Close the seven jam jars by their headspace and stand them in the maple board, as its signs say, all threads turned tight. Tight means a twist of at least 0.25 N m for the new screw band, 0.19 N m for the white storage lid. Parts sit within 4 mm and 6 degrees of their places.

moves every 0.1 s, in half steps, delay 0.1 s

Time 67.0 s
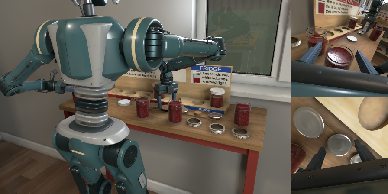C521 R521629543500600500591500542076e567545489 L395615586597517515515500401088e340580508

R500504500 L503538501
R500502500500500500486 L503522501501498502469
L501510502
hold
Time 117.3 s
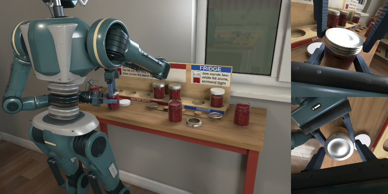C521 R448610554500600500506500600079e513570517 L454619553598517514514500401067e335601510

R498498501500446500500
R500500500500422500500
R500500500500414500500
R499500498501412502500
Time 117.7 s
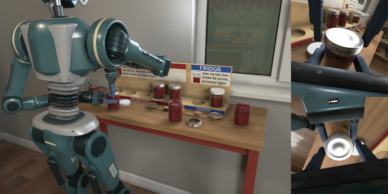C521 R447610554500600500457500590079e514566519 L454619553598517513514500401067e335601510

R500498500501414502500
R500500500500414500500
R500500500500414500500
R499500498501432502482
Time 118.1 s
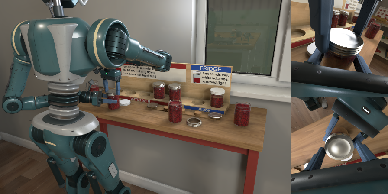C521 R447610554500600500415500552079e515562521 L454619553598517513514500401067e335601510

R500498500501466502500
R500500500500492500500
hold
R500500500500506500500
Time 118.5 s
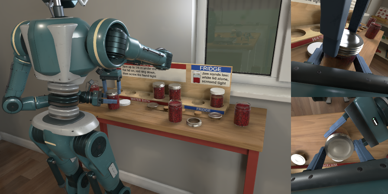C521 R447610554500600500405500532072e516560521 L454619553598517514514500401067e335601510

R502498499500514500500
R501498502500520500500
R500500500500524500500
R500500500500524500500
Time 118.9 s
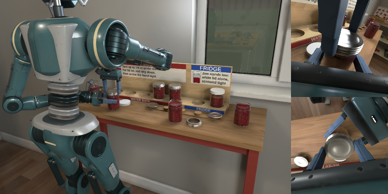C521 R448610554500600500409500541072e516561521 L454619553598517512512500401067e334601511

R499500498500522500500
R500500500500524500500
R500500500500526500500
R500500500500496500500 L500498500500498500500
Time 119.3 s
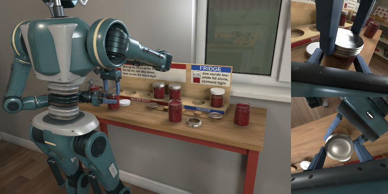C521 R447610554500600500415500553071e516562521 L454619553598518511511500401067e334601512

hold
hold
hold
hold
L499500498500506500515
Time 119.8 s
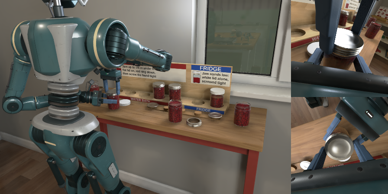C521 R447610554500600500414500552070e516562521 L454619553597518513514500401067e335601510

L498498496
L486496496
R500492500500498500500 L469496496500502500500
R500478500500498500500 L443490494
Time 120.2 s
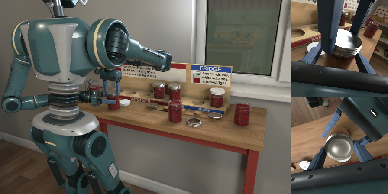C521 R447611554500600500413500550070e516562520 L452619553598518511512500401082e333601511

R500462504500492500500 L424482493500500500506
R504450512500470500500 L428470504
R509444520498444501500 L442458524
R515456533496418502500 L453442548
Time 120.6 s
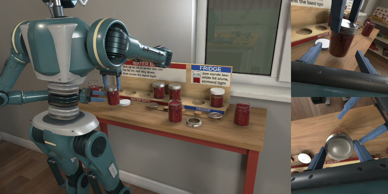C521 R448603555500600500406500535070e516558522 L437614553598518512512500401088e320592511

R519474544496402502500 L459432567
R522488550496396500500 L457446582
R523494551496394500500 L453468591501498497500
R524496553497394499500 L449484597
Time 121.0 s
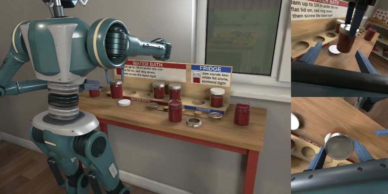C521 R452598565502600496407500464070e516550526 L427602569598518512512500401088e311585521

R525496552497394499500 L447494601
R525498552499396498500 L444498604500498500500
R524498553499396498500 L444500604
R523498551498396496500 L448502598500498500500
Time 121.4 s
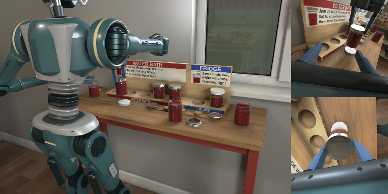C521 R458598577506600497459500409070e513545529 L415601591598517513513499401088e312585527

R522496554500396496500 L452506589
R522496554503398496500 L463514567502498499500
R523496551503400496500 L476518544
R522498550503402496500 L488518524500498500500
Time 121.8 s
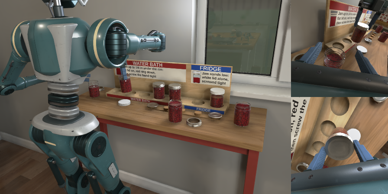C521 R463598589510599504534500406070e510541532 L406604608598517513514500401088e315586536

R519500549504406498500 L493512513
R513506538502424499500 L496506505
R509514525502444499500 L498502501
R504516512502466499500
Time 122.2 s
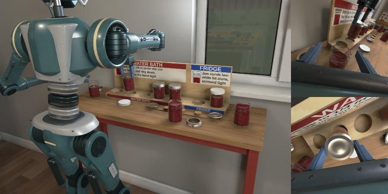C521 R466600598507599511583500444070e509540532 L405606611598517514514500401088e317588537

R503514505502482499500
hold
hold
hold
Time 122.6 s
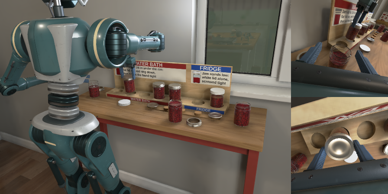C521 R467603599506599512589500455070e509541532 L405606611598517514514500401088e317588537

hold
hold
R497496499
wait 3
R502498499
R505502497
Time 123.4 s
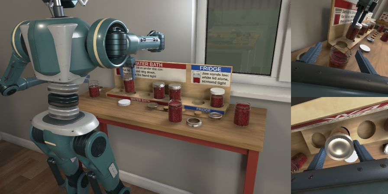C521 R467603599506599512589500455070e509541532 L405606611598517514514500401088e317588537

R504504495
R503504496
R499504498
R499504498
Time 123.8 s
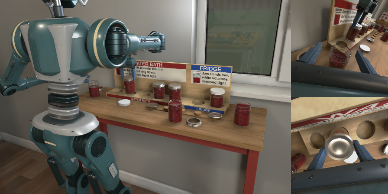C521 R467604599506599512589500455070e510542532 L405606611598517514514500401088e317588537

R498502496
R497498495
R497498495498500501500
R499500498495498503500
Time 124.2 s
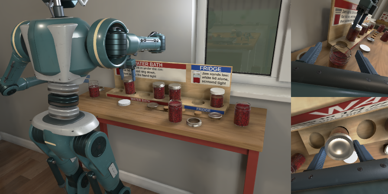C521 R467605598506599512589500455070e510542531 L405606611598517514514500401088e317588537

R499504503491498505500
R500504504491500505500
R500504504491500505500
R500504504494500506500
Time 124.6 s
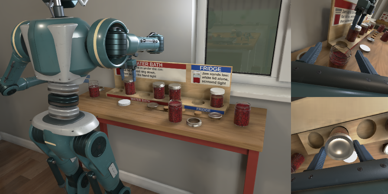C521 R468606599504600506589499455070e508543532 L405606611598517514514500401088e317588537

R500506504494500506500
R500506504495500503500
R500506504496500502500
R501508502498500501511
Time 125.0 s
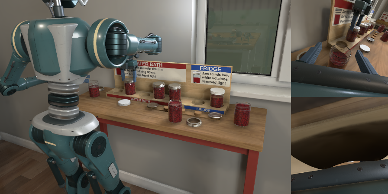C521 R468608600502600502589499455070e506544534 L405606611598517514514500401088e317588537

hold
hold
hold
hold
hold
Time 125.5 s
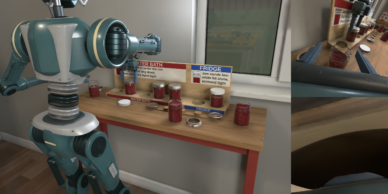C521 R468609600501600502589500455081e505545534 L405606611598517514514500401088e317588537

hold
hold
R501502502
hold
R500502500
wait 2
R502498499
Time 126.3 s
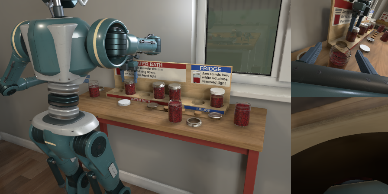C521 R468609600501600502589500455081e505545534 L405606611598517514514500401088e317588537

R500486496498498501500
R497474486498494501503
R490474460500480500500
R484486436500468500500
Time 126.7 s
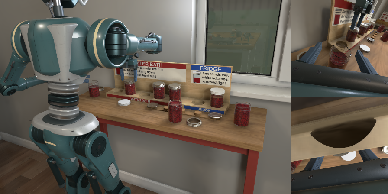C521 R468606598501600501591500458084e506543533 L405606611598517514514500401088e317588537

R481510426500460500500
R481534426498456501500
R482564432498452501500
R485580442498452501500
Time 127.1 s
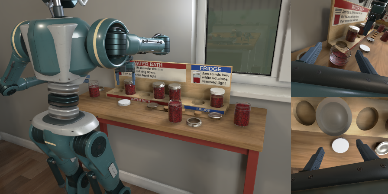C521 R464610582501600501599499488084e515544528 L405606611598517514514500401088e317588537

R488570456498462501500
R490550469498472501500
R494532480498482501500
R499518489500490500500
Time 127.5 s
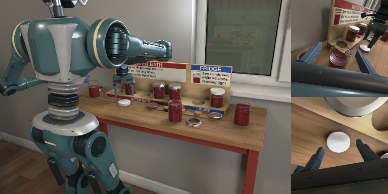C521 R461623573500600500599500515084e517551524 L405606611598517514514500401088e317588537

R500508496
hold
hold
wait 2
R498506501 L509514495
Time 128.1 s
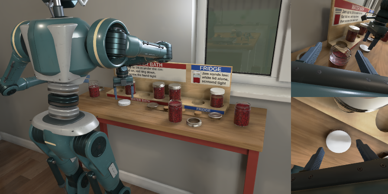C521 R461625573500600500598500518084e517552524 L405606611598517514514500401088e317588537

R496514502 L520530491
R496522500 L531544495
R498524501 L536552499
R500526500 L535552502
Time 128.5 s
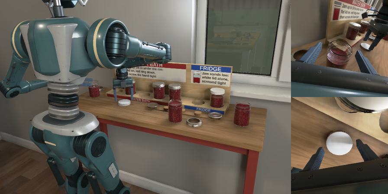C521 R461628573500600500598500518084e516553524 L410613609598517514514500401088e320591537

R500522500 L529546503
R500516500 L520532503
R500508500500500500477 L513520502501498502469
R500504500
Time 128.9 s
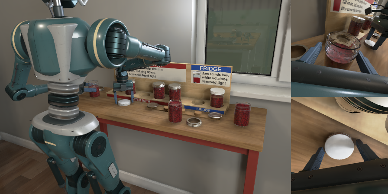C521 R461633573500600500598500518084e515556524 L416621610598517514514500401087e327595538

hold
L500500500
hold
hold
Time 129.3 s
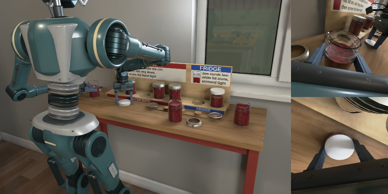C521 R461633573500600500598500518071e515556524 L416622610597517514515500401068e328596538

R499498498 L500498500
R497484499 L505488493500504500500
R494462501500498500500 L512474480500510500500
R482428500500494500500 L526466455500518500500
R470400500500492500500 L536468431500524500500
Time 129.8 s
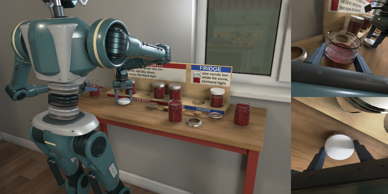C521 R460629573500600500598500519071e515554524 L417620608598517511511500401068e327595538

R462384500500490500500 L545480418500528500500
R459382499500488500500 L547492414500528500500
R456392498498488501500 L546498412500530500500
R452414498498490501500 L546498412499530498500
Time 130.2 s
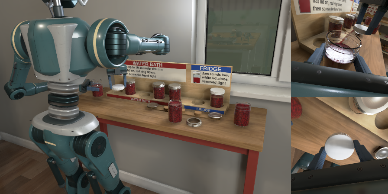C521 R452605573500600500597500526071e514542529 L426616591598518492492500400067e325594538

R441460500500490500500 L547500414500528500500
R434502499500492500500 L545502415500528500500
R440530498500494500500 L534512432500524500500
R452538498500494500500 L524518451500518500500
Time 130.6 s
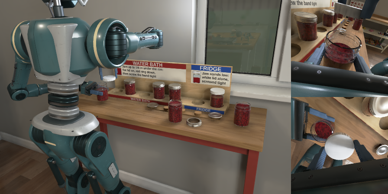C521 R440595572500600500595500533071e506538534 L437616572594518471470500405067e329596539

R469530501 L515520472500510500500
R482518500 L508514485
R493508499 L502508495500502500500
hold
